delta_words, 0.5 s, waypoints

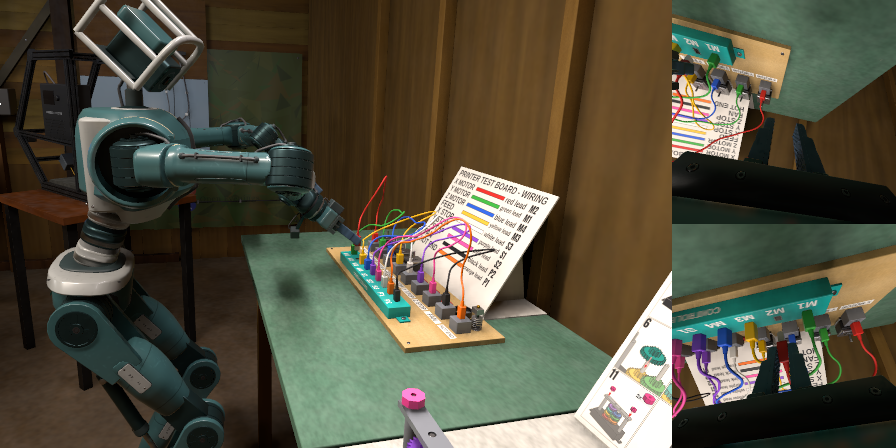R 60 373 1280, 76 62 19, -26 2 97, 13. L -49 280 1458, 69 71 17, -25 1 97, 26. Base. Camera 467, 1 25 97, 100 -3 0

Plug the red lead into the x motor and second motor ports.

R right 3 down 4 away 1 ccw 1 close 13 L right 4 up 9 away 16 tipaway 0
